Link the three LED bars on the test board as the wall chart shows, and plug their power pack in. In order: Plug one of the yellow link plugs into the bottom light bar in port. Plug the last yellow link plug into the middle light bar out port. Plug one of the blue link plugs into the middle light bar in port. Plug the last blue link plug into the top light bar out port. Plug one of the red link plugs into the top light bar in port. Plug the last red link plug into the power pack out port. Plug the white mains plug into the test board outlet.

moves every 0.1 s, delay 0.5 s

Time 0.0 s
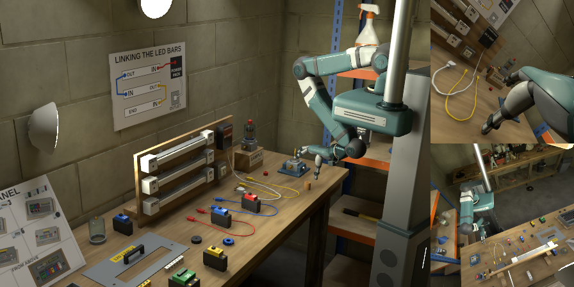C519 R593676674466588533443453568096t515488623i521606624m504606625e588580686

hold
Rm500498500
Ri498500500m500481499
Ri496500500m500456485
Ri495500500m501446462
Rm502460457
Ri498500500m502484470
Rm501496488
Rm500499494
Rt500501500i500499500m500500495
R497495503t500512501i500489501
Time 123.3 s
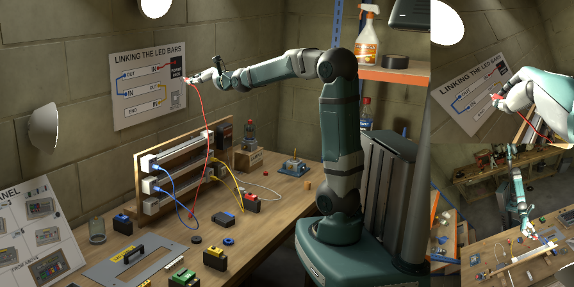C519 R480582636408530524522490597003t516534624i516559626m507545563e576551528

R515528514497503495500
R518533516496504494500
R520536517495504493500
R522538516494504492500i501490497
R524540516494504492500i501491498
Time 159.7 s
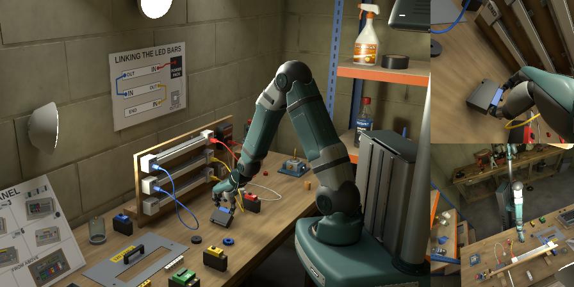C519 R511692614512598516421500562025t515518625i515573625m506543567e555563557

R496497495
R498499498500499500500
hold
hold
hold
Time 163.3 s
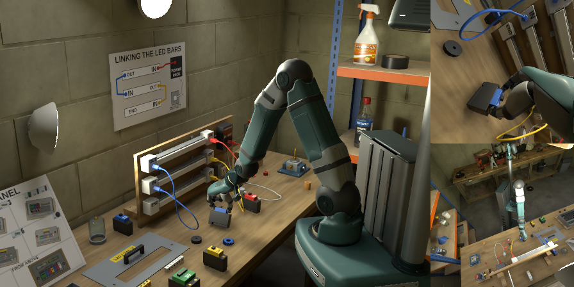C519 R507690610514594530410500543025t515518625i515573625m506543567e554562553

R501500500501499500500
R501500500501499499500
R500500501501499499500
R500500501501499500500
R500500500501499500500
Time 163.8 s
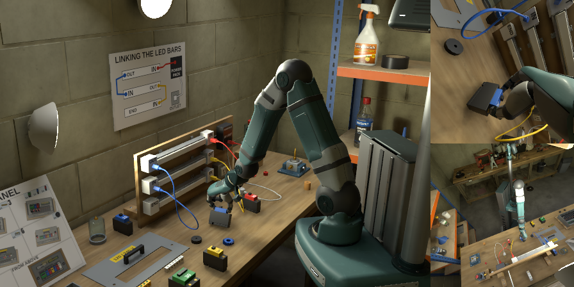C519 R507690610515594532409500541025t515518625i515573625m506543567e554562553

R500500500501499499500
R500500500
R500500500501499500500
hold
R499500498500499500500
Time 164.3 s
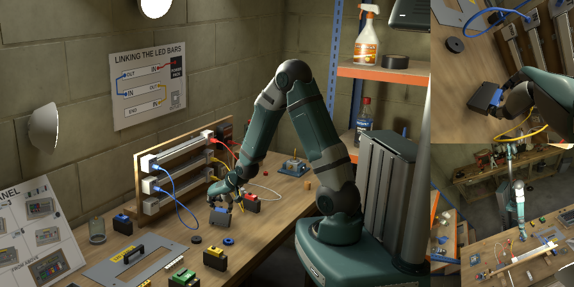C519 R507690611515593534408500540025t515518625i515573625m506543567e554562553

R498500495
R497500493499499500500
R497501493
R497501493500499500500
R497501493500499500500
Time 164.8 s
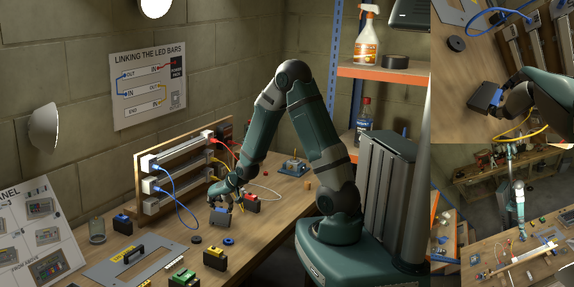C519 R507690611514592536407500538025t515518625i515573625m506543567e554562553

R497501493499499500500
R497502493
hold
hold
hold
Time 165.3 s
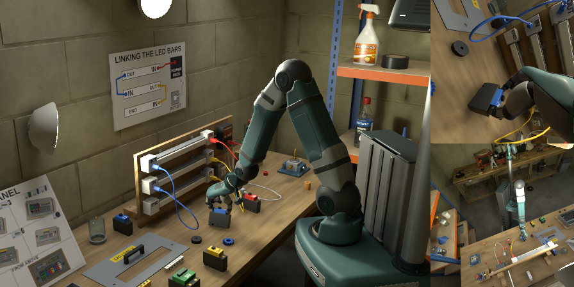C519 R506690608514592536407500536025t514518625i515573625m506543567e554562552

hold
Rt503505499i501496500m500501499
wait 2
R499502497500499500500
R498502496
R498502496
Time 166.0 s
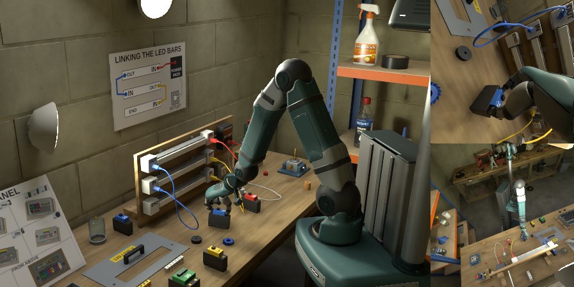C519 R505690605513593535406500535025t513518625i515573625m506543567e553561551

R498502496500499500500
R498502496
R498502496500499500500
hold
hold
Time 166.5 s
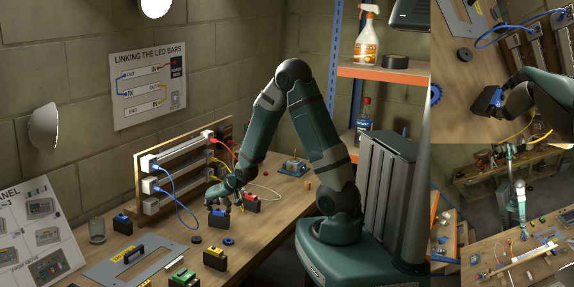C519 R505690605513593535406500535026t514518624i515573625m506544566e553561551

hold
hold
hold
R499501500t501503500i500498500
R499500501t500501500i500500501
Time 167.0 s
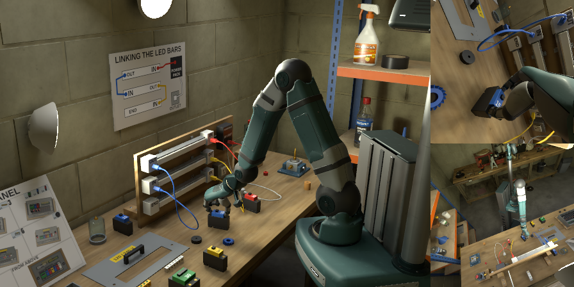C519 R504690603512593536406500533026t514518624i515573625m506544566e553561550

Rt500498500i500502500
Rt500496500i500504500
R500500500t500492500i500509500m500500502
Rt500495500i500510500m500499505
Rt501497500m500500506
Ri501502500m500500505
R500498500i500499500m500500503
R499488498m500500502
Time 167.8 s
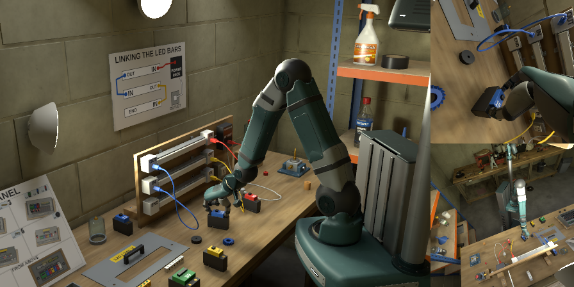C519 R504690603512593536406500533031t514515624i515576625m506544566e553561550

R499476496500499500500
R499465495m500500501
R499457497499501501500
R503454504495510505500
R509455512491520511500
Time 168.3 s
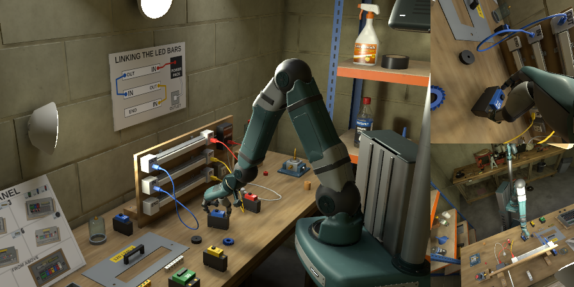C519 R504690603512593536406500533039t515510624i515584625m506544573e553561550

R513461517489526514500
R514467519488529516500
R514470519488529517500
R515470519488529517500
R516470519488529517500
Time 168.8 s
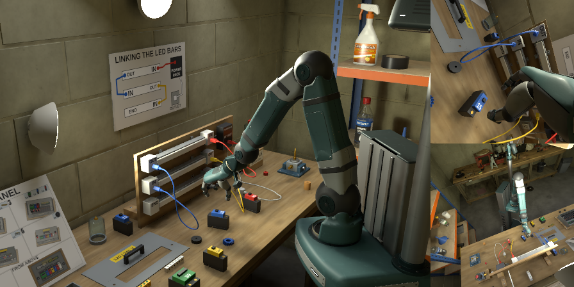C519 R504671602511594532407498538038t515510624i515583625m506544574e566553537

R516472518489528517500
R515475516491525516500
R513479513493521514500
R510483511495516510500
R507489508496511507500
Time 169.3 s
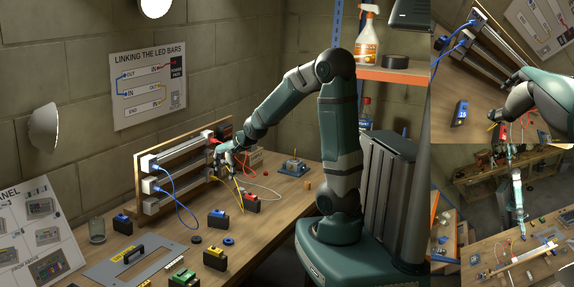C519 R510653610492599510440488579038t515510624i515583625m506544574e576551529

R504494505498506504500
hold
R501500500
hold
hold
